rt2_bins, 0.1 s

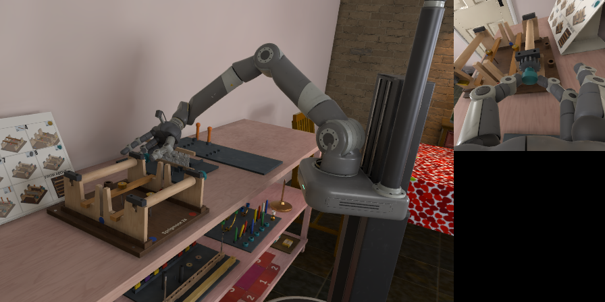R 694 -55 114, 32 85 -42, 86 -45 -26, 26, tips 0 -25 175, 30 94 177, 0 24 177, -30 94 177. Base. Camera 374 1137 543, 4 -95 -30, -99 -6 9

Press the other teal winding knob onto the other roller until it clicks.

0 128 128 128 128 128 128 236 128 128 128 128 128 128 128 128 128 128 128 128 128 128 128
